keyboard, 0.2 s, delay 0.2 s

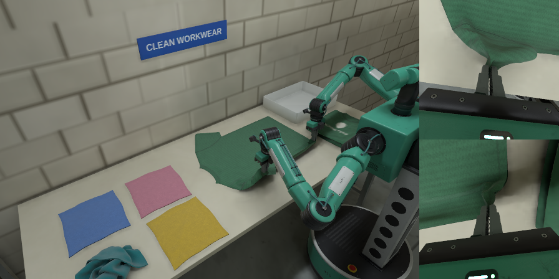R 571 960 1319, 4 99 -10, 82 2 57, 3. L 220 896 990, -4 100 6, 83 0 56, 4. Base. Camera 1025, -3 58 81, 100 5 0

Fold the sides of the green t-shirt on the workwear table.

L> x1
